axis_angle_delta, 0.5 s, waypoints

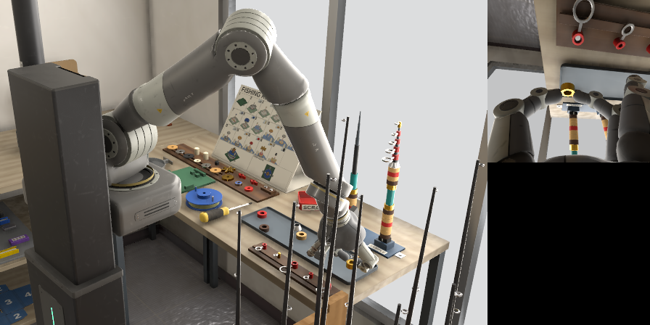R 468 -370 57, 45 1 -89, 1 100 2, 18, tips 0 -23 158, 30 109 170, 0 18 160, -30 110 169. Base. Camera -603 -1043 856, 65 65 -39, 71 -70 1

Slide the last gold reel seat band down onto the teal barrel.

position: 3.4 3.6 9.8; rotation: 0.65 0.76 0.00 0.1; gripper: 0.3; thumb: 0.0 0.6 -0.3; index: 0.0 0.0 -0.1; middle: 0.0 -0.8 -0.4; ring: 0.0 -1.0 0.6
base: 0.0 0.0 0.0
